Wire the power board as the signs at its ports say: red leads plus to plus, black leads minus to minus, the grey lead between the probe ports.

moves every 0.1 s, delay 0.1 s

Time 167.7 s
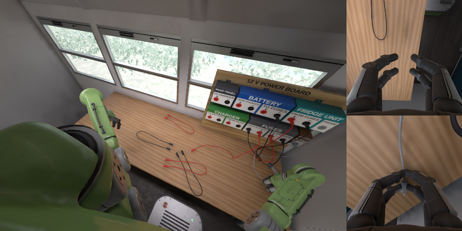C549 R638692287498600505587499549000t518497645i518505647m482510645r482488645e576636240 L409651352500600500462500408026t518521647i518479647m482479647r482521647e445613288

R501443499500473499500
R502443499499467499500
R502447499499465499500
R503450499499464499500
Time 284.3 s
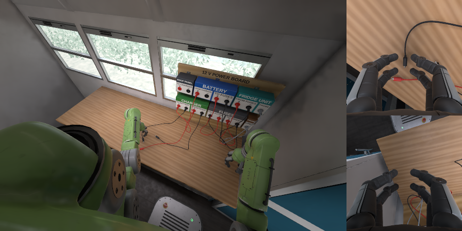C549 R579659301500600501421500561026t519479647i518521647m482521647r482479646e554624233 L438698371497600508594500533026t518521647i518479647m482478647r482521647e454621292

hold
L501499499
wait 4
L502499498
hold
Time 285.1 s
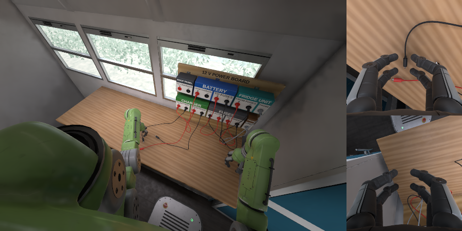C549 R579659301500600501421500561026t519479647i518521647m482521647r482479646e554624233 L438698371497600508594500533026t518521647i518479647m482478647r482521647e454621291

Le500520495
hold
hold
L501506499
L501512499
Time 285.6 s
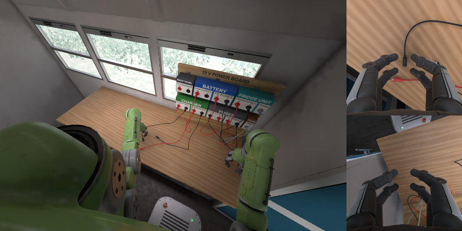C549 R579659301500600501421500561026t519479647i518521647m482521647r482479646e554624233 L438698371497600508594500533026t518521647i518479647m482478647r482521647e454621292

L501516499
L501515500
L501516500
L500515499
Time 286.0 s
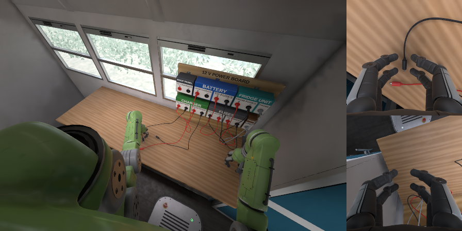C549 R579659301500600501421500561026t519479647i518521647m482521647r482479646e554624233 L439705371497600508594500533026t518521647i518479647m482478647r482521647e454623293

L500512499
L500508498t500497500i500503500m500503500r500497500
L500504499t500495500i500505500m500506500r500495500
L500502499t500495500i500505500r500495500
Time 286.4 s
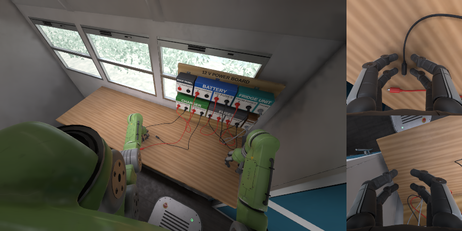C549 R579659301500600501421500561026t519479647i518521647m482521647r482479646e554624233 L439710371497600508594500533021t518518647i518481647m482481647r482519647e454624294

Lt500495500i500505500m500506500r500495500
L500500499t500495500i500505500m500506500r500495500
L500501499t500495500i500505500m500506500r500495500
Lt500495500i500506500m500506500r500495500
